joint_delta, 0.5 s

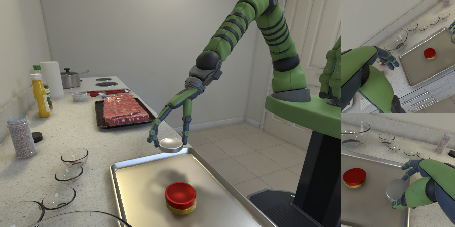R joints -30 56 -20 83 -14 7 43, 782 33 988, 5 34 -94, 99 -11 2, 76, tips 12 40 148, 26 142 130, 8 119 148. L joints -2 10 -4 105 -30 29 13, 630 326 1185, 0 0 -100, -100 0 0, 118, tips 15 27 141, 23 -110 144, 6 -110 144. Torso joints 538. Camera 1015 482 1243, -37 -87 -33, -92 39 1

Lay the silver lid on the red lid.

R442650493253499631591485t500504499i499500500m499495501 L500500500499501501499500
